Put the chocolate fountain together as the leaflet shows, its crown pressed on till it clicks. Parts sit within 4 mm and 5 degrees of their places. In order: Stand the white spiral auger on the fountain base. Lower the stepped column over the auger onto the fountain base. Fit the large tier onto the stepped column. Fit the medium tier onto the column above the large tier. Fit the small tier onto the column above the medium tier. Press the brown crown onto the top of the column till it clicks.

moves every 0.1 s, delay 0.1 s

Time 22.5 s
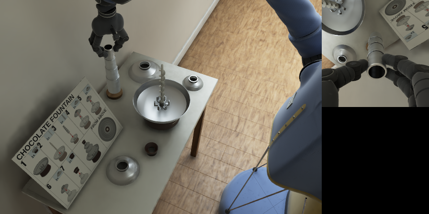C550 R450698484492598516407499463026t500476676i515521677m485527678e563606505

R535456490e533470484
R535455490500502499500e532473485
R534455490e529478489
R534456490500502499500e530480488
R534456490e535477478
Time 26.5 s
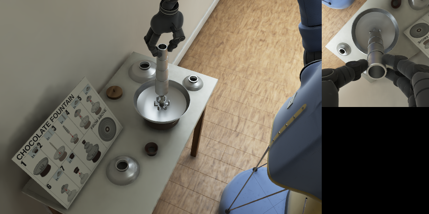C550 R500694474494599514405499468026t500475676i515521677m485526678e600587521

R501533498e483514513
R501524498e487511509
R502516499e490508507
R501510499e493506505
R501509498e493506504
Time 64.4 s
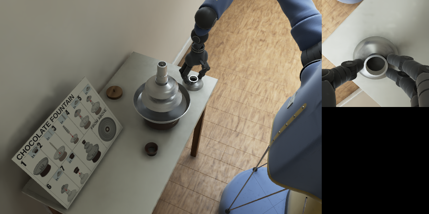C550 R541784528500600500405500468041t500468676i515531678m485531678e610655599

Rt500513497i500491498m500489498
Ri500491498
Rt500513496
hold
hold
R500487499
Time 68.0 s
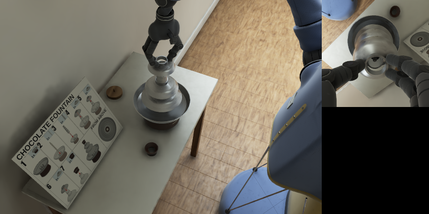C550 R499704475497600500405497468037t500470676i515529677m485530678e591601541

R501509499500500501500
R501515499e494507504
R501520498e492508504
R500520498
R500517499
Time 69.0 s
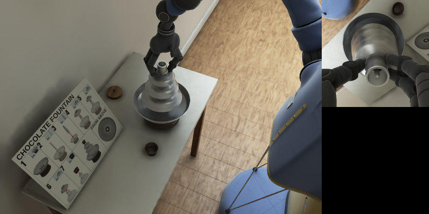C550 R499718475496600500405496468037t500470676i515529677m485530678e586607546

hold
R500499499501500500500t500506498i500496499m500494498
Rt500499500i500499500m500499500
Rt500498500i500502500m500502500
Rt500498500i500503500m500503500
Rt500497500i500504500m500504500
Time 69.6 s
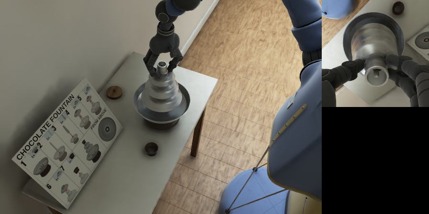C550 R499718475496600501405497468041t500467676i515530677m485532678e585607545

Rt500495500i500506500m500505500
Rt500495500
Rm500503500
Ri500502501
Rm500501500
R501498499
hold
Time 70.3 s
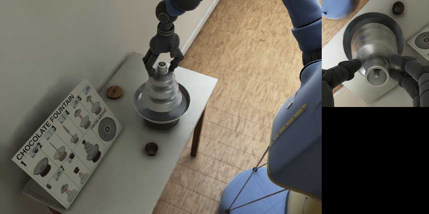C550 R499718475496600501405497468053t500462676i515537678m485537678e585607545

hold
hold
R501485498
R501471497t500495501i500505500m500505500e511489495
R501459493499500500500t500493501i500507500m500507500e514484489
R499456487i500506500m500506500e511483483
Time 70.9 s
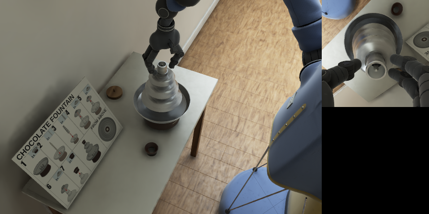C550 R499712475496600501405496468054t500461676i515537678m485537678e588604544

R495473472500500499500t500497500e494490475
R491497459e478499471
R489522458e469509477
R492536464500500499500e466517486
R495543471e466521492
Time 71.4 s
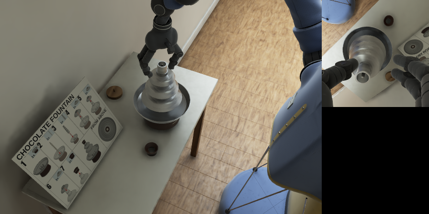C550 R495705460497600500405497468065t500455677i515543678m485543678e583600531

R496545474e467523493
R496546474499500500500e467524492
R495547474e467525489
R495547474500500500500e467526488
R495546474e468527486
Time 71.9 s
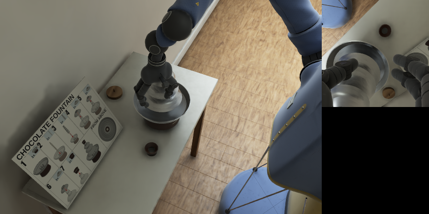C550 R492730445499600500405499468065t500455677i515543678m485543678e565612524

R495545475499500500500e470527486
R496546475e470528484
R496545476500500500500e470529483
R496543479500500500500e473529484
R497537485e479525489
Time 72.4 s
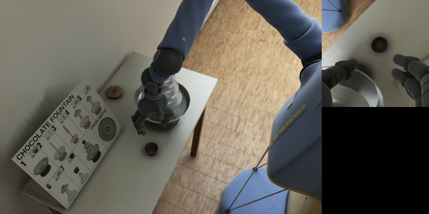C550 R489756432500600500405500468065t500455677i515543678m485543678e548626515

R499527492e486519496
R501513497
hold
hold
hold
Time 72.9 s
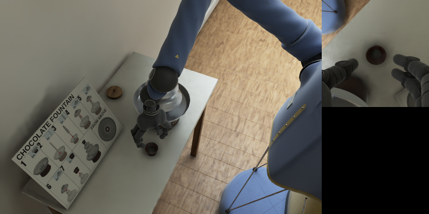C550 R488768428500600500405500468065t500455677i515543678m485543678e542633512

R499510499
R499522499
R500529499e488519498
R500529499e489518497
R501526498e490518498
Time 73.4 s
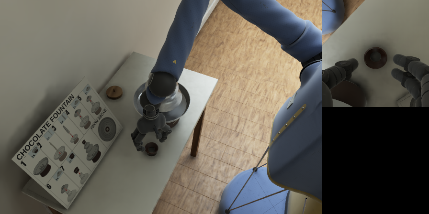C550 R488777428500600500405500468065t500455677i515543678m485543678e539639511

R501522499e491517499
R501516500e493512499
R501511499
hold
R500500499
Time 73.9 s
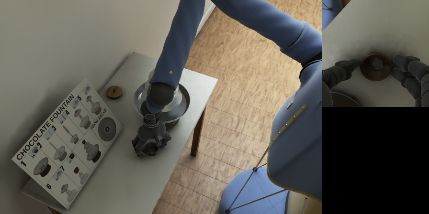C550 R488788428500600500405500468065t500455677i515543678m485543678e535645510

Rt500504500i500496500m500496500
Rt500512500i500488500m500488500
Rt500512500i500488500
Rt500513500i500488500m500488500
Rt500505498i500496499m500497499
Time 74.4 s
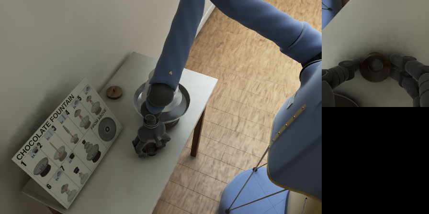C550 R488788428500600500405500468048t500464677i515535678m485535678e534646510

Rt500518494i500487496m500486496
Rt500533486i500475491m500474491
Rt500541480i500468487m500467487
Rt500539481i500469488m500467488
Rt500539481i500468488m500466487
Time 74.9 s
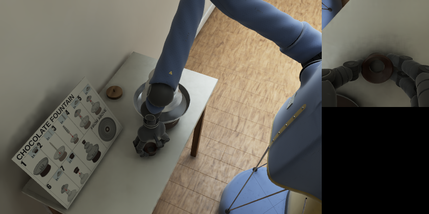C550 R488788428500600500405500468036t500472675i515529677m485530677e534646511

hold
hold
R501487499i500468488
R501474500
R502462502e513478505
R503455506e518473507
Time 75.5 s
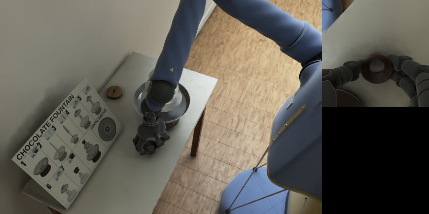C550 R488783428500600500405500468035t500472675i515529677m485530677e536643512

R502451509e520472510
R503451512e522473512
R504453514500500500500e523474513
R505454516e524476515
R505454518e524476515
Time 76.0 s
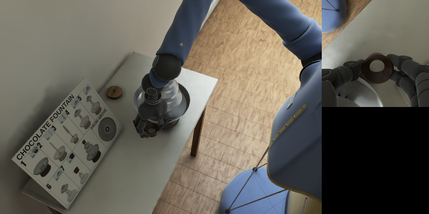C550 R489757434499600499405499468035t500472675i515529677m485530677e549627518

R505454520e526477515
R505454520501500501500e527478515
R506455520e527479514
R506454520e527479512
R505454520500500500500e527480510
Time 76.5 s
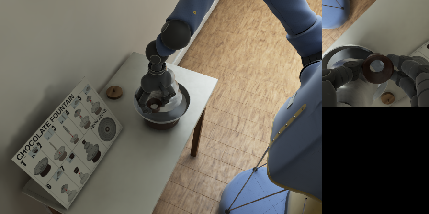C550 R492733445497600499405497468035t500472675i515529677m485530677e564613526

R505454520e528480509
R506456521e527481508
R506458523501500501500e528483509
R507461527e529486511
R509473535e527492519
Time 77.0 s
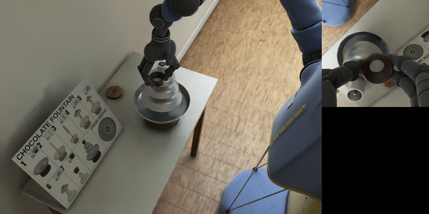C550 R495709458496600499405496468035t500472675i515529677m485530677e581602532

R510488539500500501500e523498525
R508500531e516502522
R505506519
R502505507
hold
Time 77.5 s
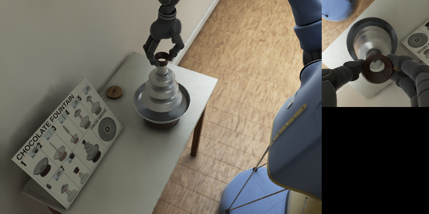C550 R499703475495600498405495468035t500472675i515529677m485530677e592601543

hold
hold
R501502499501500500500
R501505499
R501507499
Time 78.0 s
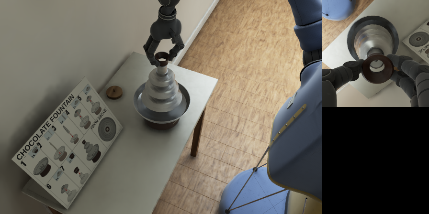C550 R500704476495600499405495468035t500472675i515529677m485530677e592601543

R501508499
R501508499
R501508499500500501500
R501508499
R501508499
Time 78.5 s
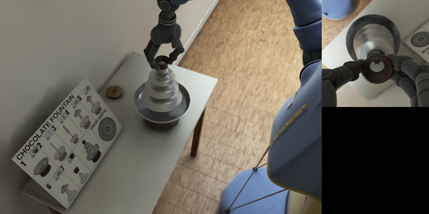C550 R500709476495600500406495468035t500472675i515529677m485530677e590603545

R500511499t500537482m500465486
R500513499t500538481m500467488
hold
hold
R500506500e498501499
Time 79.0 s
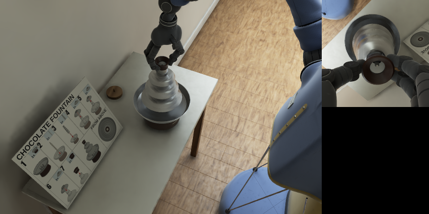C550 R500710476494600500406494468035t500473674i515529677m485531677e590604546

R500501499
R500499499
R501498499
R501498499
hold
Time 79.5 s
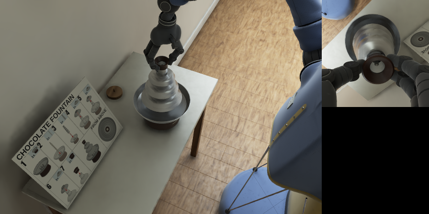C550 R500709476494600500406495468035t500473674i515529677m485531677e590603545

hold
hold
R501497499
hold
R501497498
hold
hold
hold
R501499499
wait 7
Rt500528488i500477492m500475492
R500498499t500508498i500493499m500492499
R500497498t500499500i500501500m500501500
R501497498t500498500i500502500m500502500
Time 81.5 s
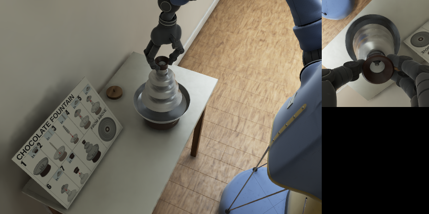C550 R500709476494600500406494468036t500472675i515529677m485531678e591603545

Rt500498500i500503500m500503500
Rt500496500i500504500m500504500
Rt500487501i500512500m500512500
Rt500486501i500514500m500512500
Rt500490501i500509500m500507500
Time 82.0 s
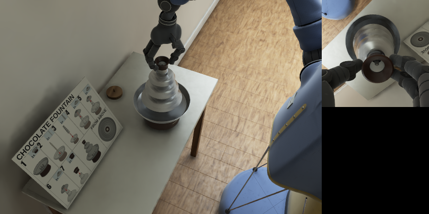C550 R500709476494600500406495468054t500463676i515538678m485540678e591603545

Ri500503500
Rm500499500
Rt500499500
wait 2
R500487499
R501475499
R502466498e511487490
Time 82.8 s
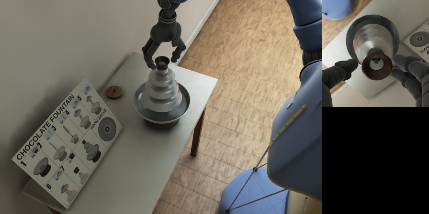C550 R499705476494600499406495468066t500455676i515544678m485544678e591603544

R503462497e513484487
R509461495e517484488
R519464492
R528468489
R532475487
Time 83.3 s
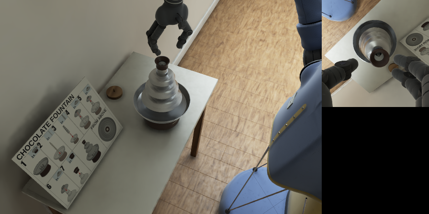C550 R505686473494600499406494468066t500455676i515544678m485544678e601594539

R528483489
R521488491e513493499
R511493495e507495498
R504497497e501499499
hold
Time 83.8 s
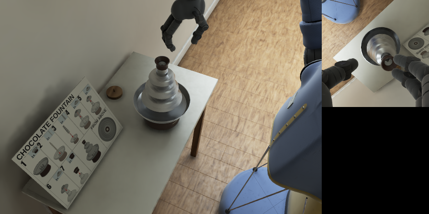C550 R516679469494600500406494468066t500455676i515544678m485544678e610590539

hold
hold
hold
hold
hold
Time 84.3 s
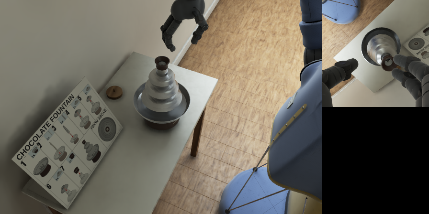C550 R516679469494600500406495468066t500455676i515544678m485544678e609590539

hold
hold
hold
hold
hold
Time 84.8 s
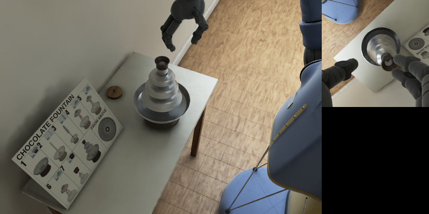C550 R516679469495600500406495468066t500455676i515544678m485544678e609590539

done
